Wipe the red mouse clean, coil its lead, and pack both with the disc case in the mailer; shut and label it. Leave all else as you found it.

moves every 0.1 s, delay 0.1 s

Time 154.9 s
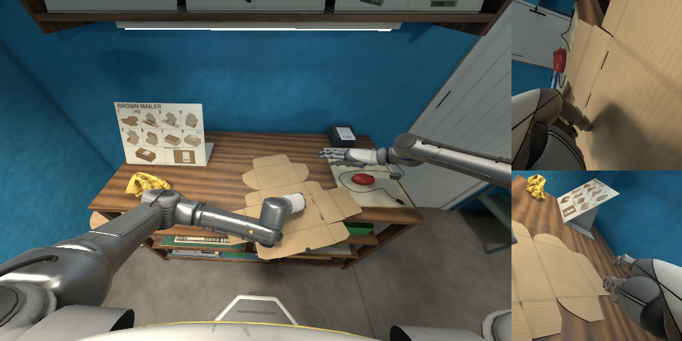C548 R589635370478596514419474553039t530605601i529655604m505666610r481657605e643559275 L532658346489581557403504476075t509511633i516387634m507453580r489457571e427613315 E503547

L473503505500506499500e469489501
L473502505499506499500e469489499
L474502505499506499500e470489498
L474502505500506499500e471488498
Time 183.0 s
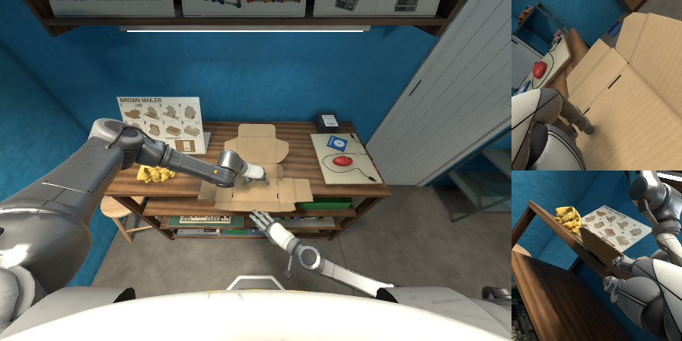C552 R509691311466587535440451564039t530604601i528655605m505665611r482652610e612631239 L500677366502598519400502498071t509510633i516393635m507453580r489457571e410576329 E500552

hold
Rm500502497r498505494 Li503510503
Rr498506494 Lt501495501
Rr498506494 Lt501496500
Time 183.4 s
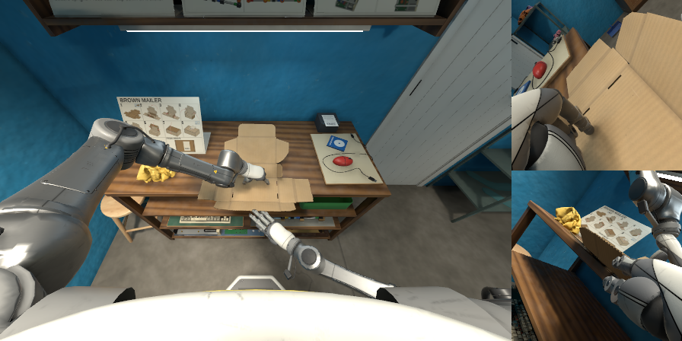C553 R509692311466587536440451563039t530604601i528655605m505665610r482652609e612631238 L500677366502598519400502498071t509510633i516393636m507453580r489457571e410576329 E500552

Rr498506494 Li503509502
Rm500502498r498508491
Rr498508490 Li503508502
hold
